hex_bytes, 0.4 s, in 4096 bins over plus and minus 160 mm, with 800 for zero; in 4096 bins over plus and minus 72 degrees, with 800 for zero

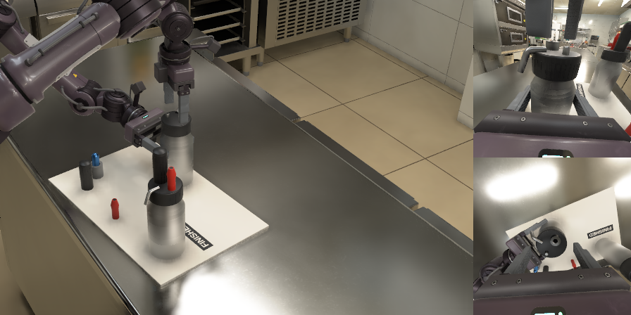R -108 808 1382, 0 100 0, 41 0 -91, 83. L -107 914 1383, 77 14 -62, -63 -1 -78, 77. Base. Camera 1890, 2 56 83, 100 -4 0

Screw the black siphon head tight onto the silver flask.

8008079147FF8062CA3E280080080080080080063F800800800
